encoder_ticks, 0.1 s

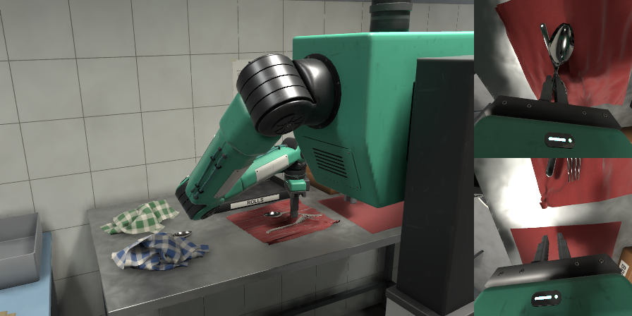R joints 74 63 -108 126 65 -67 -22, 398 -273 72, -1 5 -100, 100 1 -1, 18. L joints 46 7 -75 95 47 -100 144, 447 -82 48, 0 0 -100, 91 -42 0, 7. Torso joints 781. Base. Camera -508 642 567, 85 -46 -27, -48 -87 -3
2885,2765,823,3483,2787,1290,1802,18,2571,2123,1191,3132,2578,915,3689,7,781,0,0,2048

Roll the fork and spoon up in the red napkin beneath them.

2886,2766,823,3484,2787,1290,1802,18,2542,2115,1224,3134,2545,894,3852,4,781,0,0,2048
